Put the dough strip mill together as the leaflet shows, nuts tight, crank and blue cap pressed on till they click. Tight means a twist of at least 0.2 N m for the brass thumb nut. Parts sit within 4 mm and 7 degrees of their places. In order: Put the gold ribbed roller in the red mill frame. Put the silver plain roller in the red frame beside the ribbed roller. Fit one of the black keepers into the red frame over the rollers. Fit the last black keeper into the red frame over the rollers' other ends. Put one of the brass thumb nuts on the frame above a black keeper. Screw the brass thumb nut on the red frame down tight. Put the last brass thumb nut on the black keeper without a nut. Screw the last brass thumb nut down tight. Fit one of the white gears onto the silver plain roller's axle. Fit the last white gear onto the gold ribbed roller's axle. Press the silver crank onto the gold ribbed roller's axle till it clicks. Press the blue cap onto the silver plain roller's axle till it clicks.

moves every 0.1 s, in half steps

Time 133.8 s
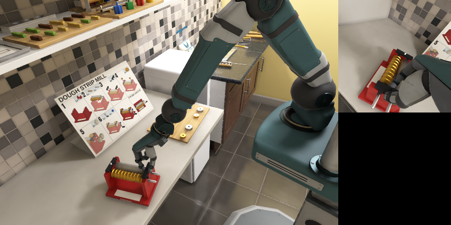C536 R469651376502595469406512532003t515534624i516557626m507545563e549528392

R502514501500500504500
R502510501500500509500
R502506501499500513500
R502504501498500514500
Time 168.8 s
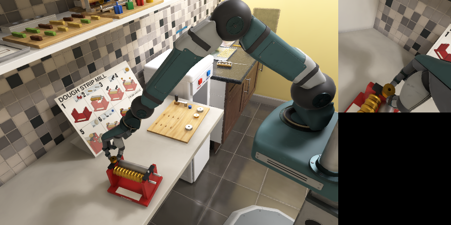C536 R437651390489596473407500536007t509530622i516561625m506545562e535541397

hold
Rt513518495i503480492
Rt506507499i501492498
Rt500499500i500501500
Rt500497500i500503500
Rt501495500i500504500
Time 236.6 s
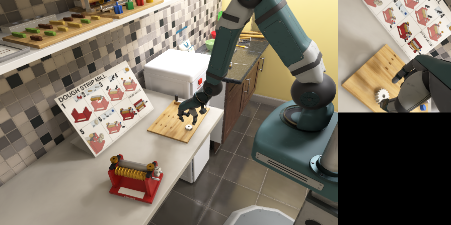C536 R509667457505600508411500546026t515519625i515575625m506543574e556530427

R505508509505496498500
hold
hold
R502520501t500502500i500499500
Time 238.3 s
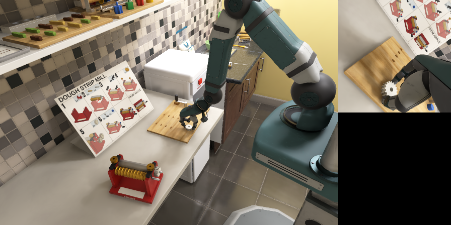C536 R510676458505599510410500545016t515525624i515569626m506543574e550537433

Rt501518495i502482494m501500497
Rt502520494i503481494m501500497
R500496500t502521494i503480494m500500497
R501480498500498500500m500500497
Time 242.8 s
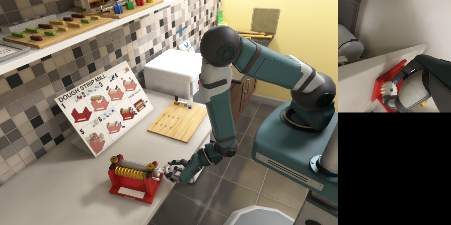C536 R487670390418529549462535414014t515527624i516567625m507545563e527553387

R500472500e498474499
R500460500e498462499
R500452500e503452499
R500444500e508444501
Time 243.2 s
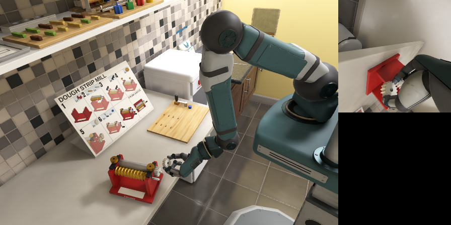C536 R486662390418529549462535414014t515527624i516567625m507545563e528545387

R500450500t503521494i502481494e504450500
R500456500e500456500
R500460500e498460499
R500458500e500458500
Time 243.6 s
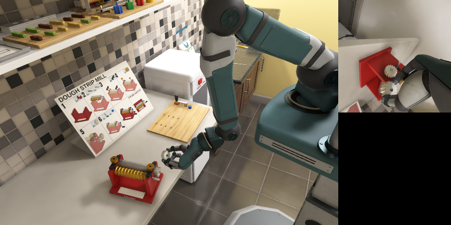C536 R486650390418529549462535414014t517527624i515567625m507545563e528534387

R502456501e500458500
R502456501e500458500
R500458500e500458500
R500462500e498462499
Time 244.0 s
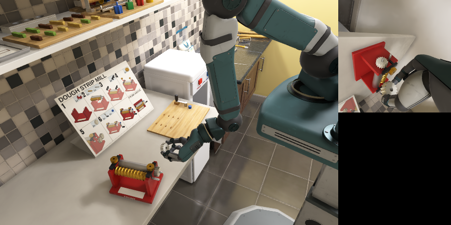C536 R486641390418529549462535414014t517527624i515567625m507545563e528525387

R500470500e492472499
R500484500e492486499
Rt500520493
hold
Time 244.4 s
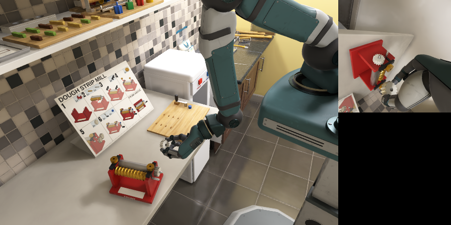C536 R486638390418529549462535414014t517527624i515567625m507545563e527521387

hold
hold
R501502498
R499520484504494495500
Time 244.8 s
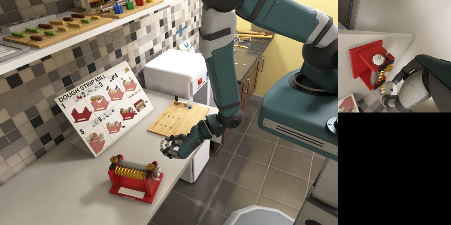C536 R487639389418530548462535414014t516527624i515567625m507545563e527521387

R497542463511486490500
R490560436521474492500
R487572417528464502500
R499580420530462525500
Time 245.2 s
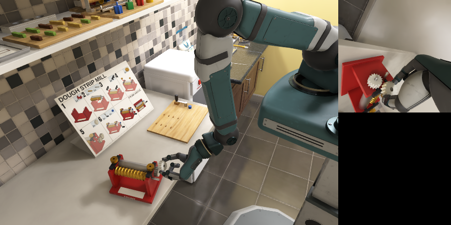C536 R484652375409522535480550416014t516527624i515567625m507545563e524532378

R511578437528466546500
R511556470520478544500
R504528500511492534500
R501510507504498520500
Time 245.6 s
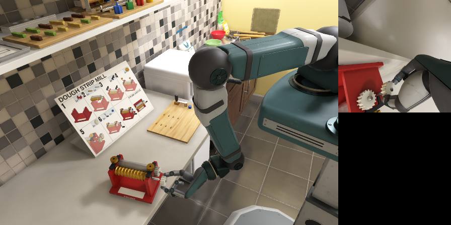C536 R485662370403492524476555420014t516527624i515567625m507545563e519560371

hold
hold
hold
Rt499520494i503480494
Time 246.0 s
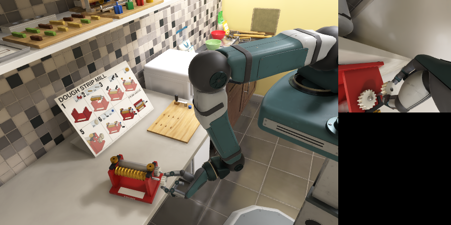C536 R485661370403490523475555420014t516527624i515567625m507545563e519562371

hold
hold
R501500498
hold
hold
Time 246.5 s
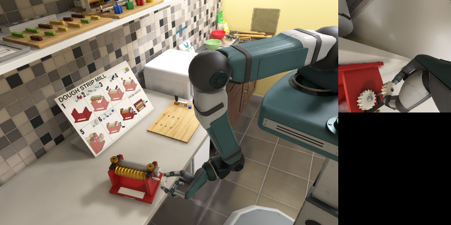C536 R485662369403491523475555420014t514527624i515567625m507545563e519562371

hold
R497498503507500499500t503519494
R491498505515498496500
R487498505516498494500
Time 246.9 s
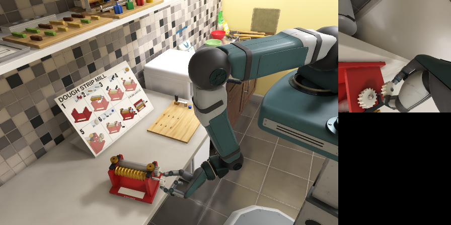C536 R484661370403491522477559423014t514527624i515567625m507545563e519560371

R485498504513498495500
R487500505508500497500
R489500506
hold
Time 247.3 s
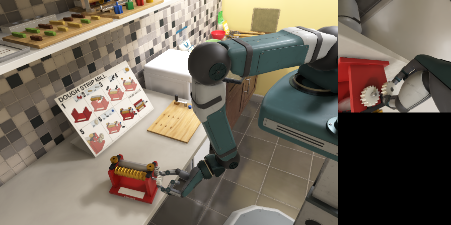C536 R481661371403491521478565427014t515527624i515567625m507545563e519558373

R496500500500500500500
hold
hold
hold
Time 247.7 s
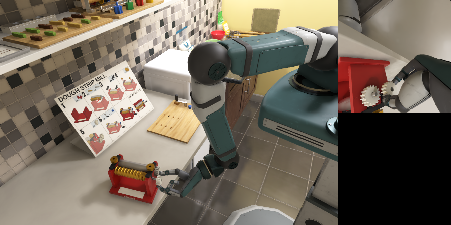C536 R481661371403491521478565427014t515527624i515567625m507545563e519557373

R494500504
R487500505500502500500
R482498505500502500500
R483498503500502500500
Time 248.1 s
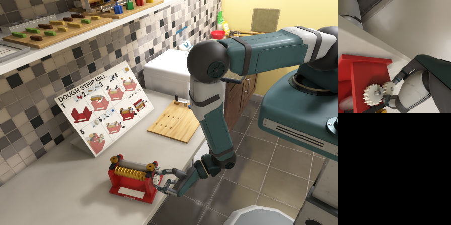C536 R478661372403491522477565427014t515527624i515567625m507545563e518557374

R490500502
hold
hold
Rt501515496i503484496
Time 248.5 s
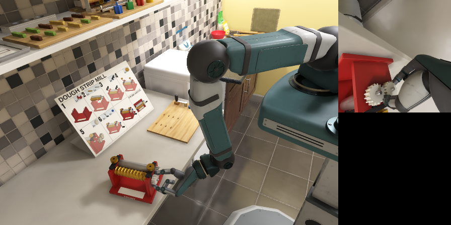C536 R477661372403491523477565427014t515527624i515567625m507545563e518557374

Rt500505499i501495499
Rt500499500i500501500
Rt500497500i499503500
Rt500495500i499505500
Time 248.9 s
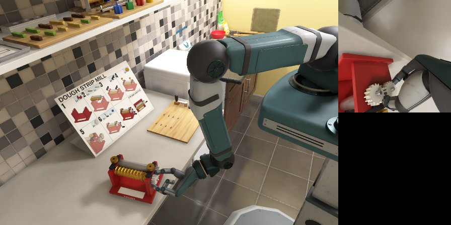C536 R477661372403491523477565427017t515525624i515570626m507545563e518557374

Rt500494500i500506499m500499505
Ri500504500m500500506
Rm500500506
R502500501m500500506
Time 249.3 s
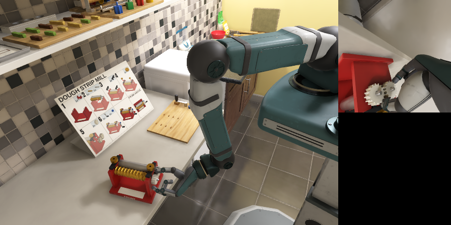C536 R477661372403491523477565427025t515520624i514575626m507544569e518557374

R514500498500498500500m500499505
R525500494
R529498494500496500500
R527496495
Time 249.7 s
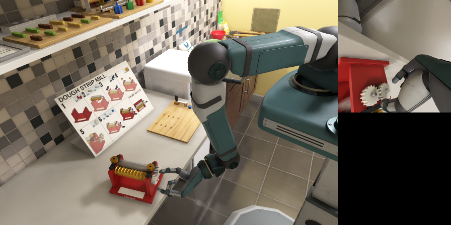C536 R482661371403492521479565427025t515519624i514575626m507543574e519557373

R517488506
R509482515500502500500
R500484515500504500500
R491492511
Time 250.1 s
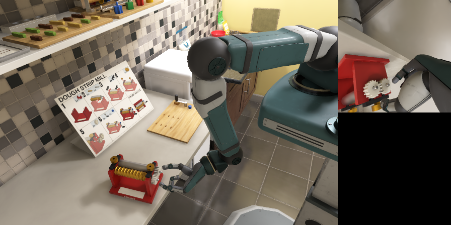C536 R484658373403492522478565427025t515519624i514575626m507543574e519555374

R483498508500504500500
R481498507
R495500502
R507500499
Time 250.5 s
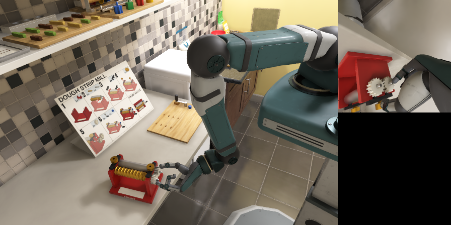C536 R481658374403492523477565427025t515519624i514575626m507543574e518554375

R510500498i501499500
R504500500500500500500
R500500500
hold
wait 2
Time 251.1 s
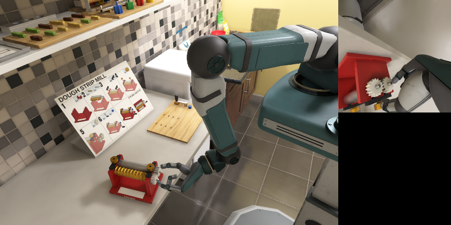C536 R482658374403492523477565427025t515519624i515575626m507543574e518554375

R510480498500498500500t501504501i500494500
R515462496497498503500
R502458496477504512500t500504501i500494500
R485462504454512519500t500505500i500496500
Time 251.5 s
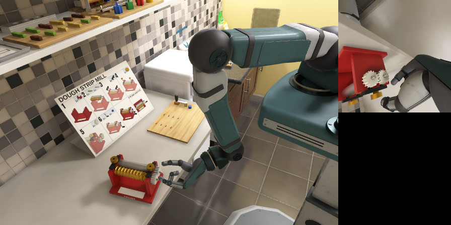C536 R484653373403491523476562425019t515522625i515570626m507543574e519551374

R475466522432518520500t500503499i500496499
R477468542415522518500t501510498i501490498m500500499
R490468566407524511500t500502500i500499500m500500501
R504470588406526499500
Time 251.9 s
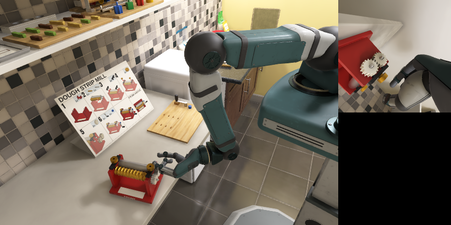C536 R480645382410501544456503410008t516530624i516562625m507543573e517553381

R519476608408532489500
R531482621412536482500i499502500
R536488628417542480500
R540496630421546481500
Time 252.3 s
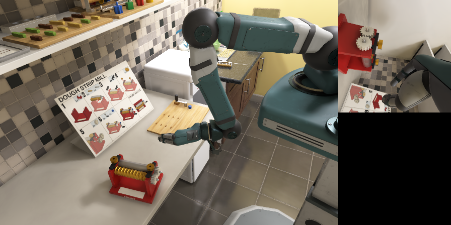C536 R486642407426544552432458440012t516528625i515566625m507543575e518543401

R539504632423550485500
R536510633427554491500
R533518636428556498500
R530524637429560507500
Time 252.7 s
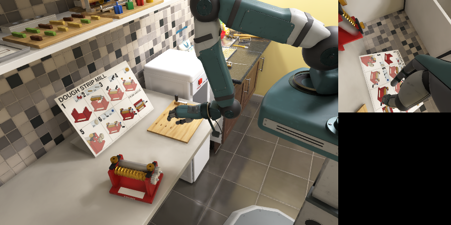C536 R494646435449575542417444499012t516528625i515566625m507543575e525534424

R528532638429560516500
R523536638432560524500
R521538637435560532500
R523540638435560536500
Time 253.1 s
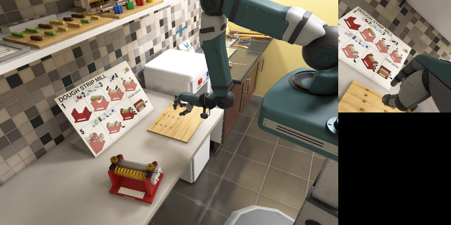C536 R498652459451584523436447555012t516528625i515566625m507543575e534537444

R528540638439560538500
R532538638441560539500
R538536634441558537500
R542534625444556532500
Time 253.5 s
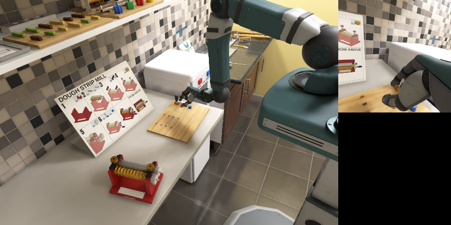C536 R504661491432573511489476596012t516528625i515566625m507543575e545543458

R539534599455544521500
R530530569471530511500
R519520535485516504500
hold
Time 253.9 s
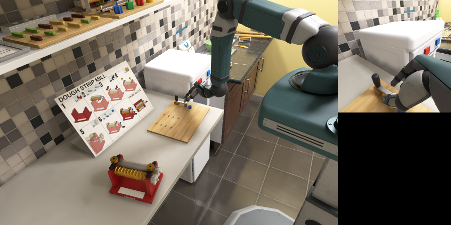C536 R509667505427567510514500599012t516528625i515566625m507543575e551546464

hold
hold
R500520504
R499540506
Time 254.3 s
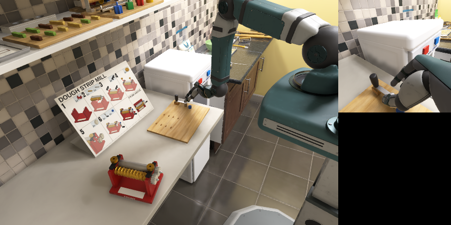C536 R510668506427568511515500599012t516528625i515566625m507543575e551547465

R498542505
R499532502
R500516500
hold
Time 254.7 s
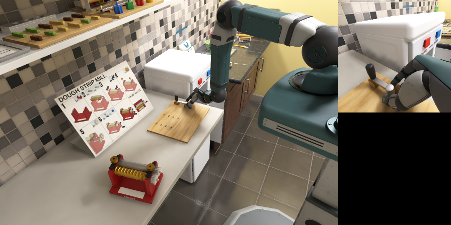C536 R509675507427568511515500599012t516528625i515566625m507543575e550554466

R502500501
hold
Rt499506500i500495500
hold
Rt500506500i501495500
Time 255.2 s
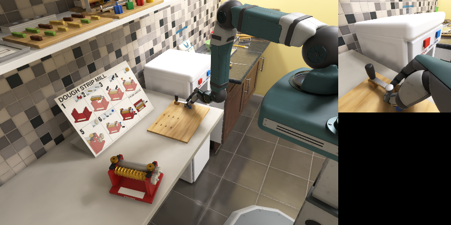C536 R509675507427568511515500599006t515532625i515563626m507543575e551554466

Ri500495500
Rt501510497i502490497m500500499
Rt502520492i503481492m500500497
R498496499t503529487i505474487
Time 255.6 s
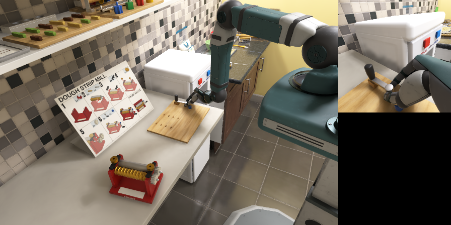C536 R509675507427568511515500599003t515534624i516560625m507543573e551554466

R499480497t503527488m500500497
R498464490502496496500t503527488i505474488m500500497
R492460459509482484500m500500497
R485462423518466471500t503526489m500500497
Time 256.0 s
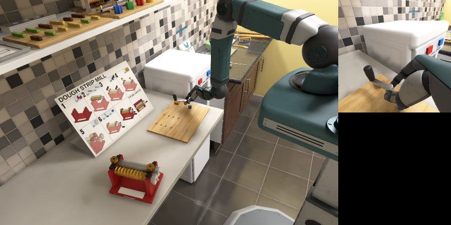C536 R509669503430571508509497600002t515535624i516560625m507543570e550547464

R479470396524452462500
R475480381527444460500m500500497
R474486374530440459500
R475488370531436461500m500500497
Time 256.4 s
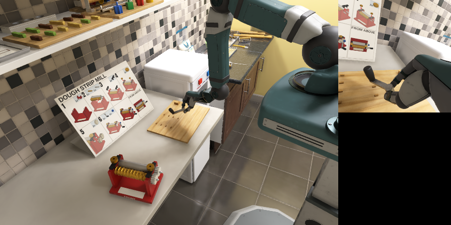C536 R505665475456590501460479589003t515535624i516560625m507544566e542537454

R474488368533434462500
R474490368534432465500m500501498
R475492366536428468500
R476492364537426471500
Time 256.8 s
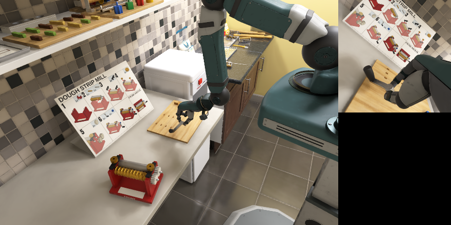C536 R502663452476597508421476557003t515535624i516560625m507544564e533531438

R479492363539424472500m500501499
R480492361540420474500
R481494362540420479500
R481494362541418481500
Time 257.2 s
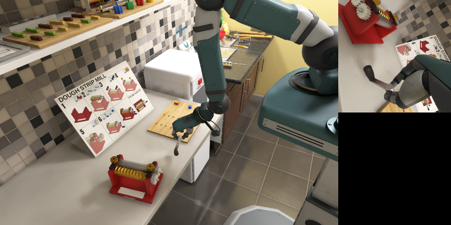C536 R498661421484594530402487489003t515535624i516560625m507545563e526527417

R482496360542416484500
R482498360543416489500
R483500363544416491500
R484500365544416496500
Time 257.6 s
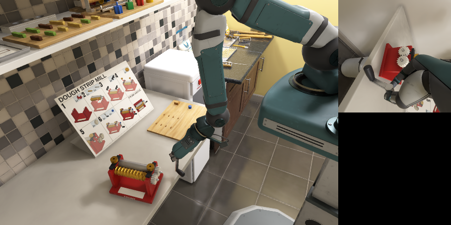C536 R494660394467583545428509432003t515535624i516560625m507545563e525524394

R482502366543418497500
R476502373539424500500
R471502404530442501500
R468502439519464502500
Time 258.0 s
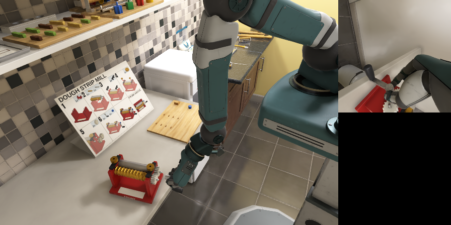C536 R488660371445571544467530411003t515535624i516560625m507545563e528524377

R481500469508484501500
R495498487
R500498496500498500500
hold
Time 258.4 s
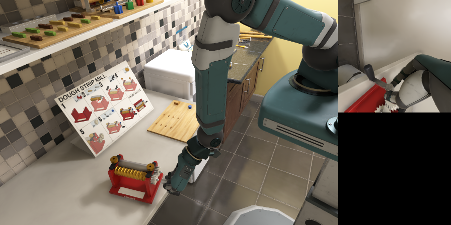C536 R486660369442569543472533410003t515535624i516560625m507545563e528524375

hold
R490500502501498498500
R482502505505498498500
R482502505
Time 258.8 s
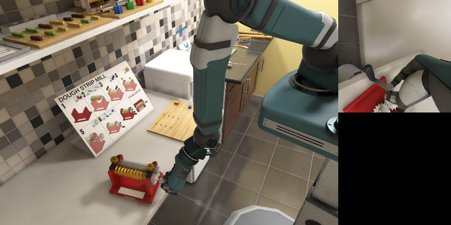C536 R483661370442569544473535410003t515535624i516560625m507545563e528524375

R488500503
hold
R497498501
hold
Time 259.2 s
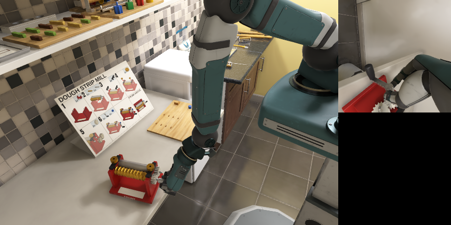C536 R483661370443569544473535410004t516534624i516560625m507545563e528524376

hold
hold
R502500501
R504498502
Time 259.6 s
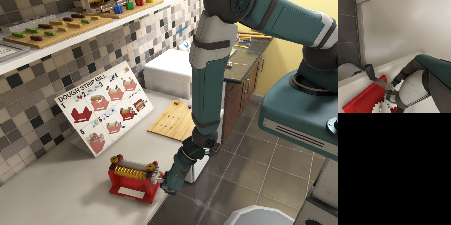C536 R483661370442569544473535410004t516534624i516560625m507545563e528524376

hold
R501496498
hold
R500498496
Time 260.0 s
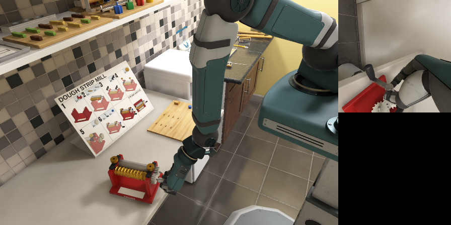C536 R483660370442569544473535410004t516534624i516560625m507545563e528524376

R500502496
R499504497
hold
R502502501
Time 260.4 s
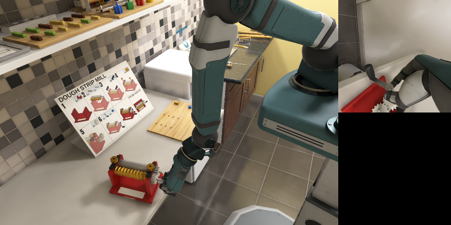C536 R483661369442569544473535410004t516534624i516560625m507545563e528524375

R502502505
hold
R500498504
R501496503
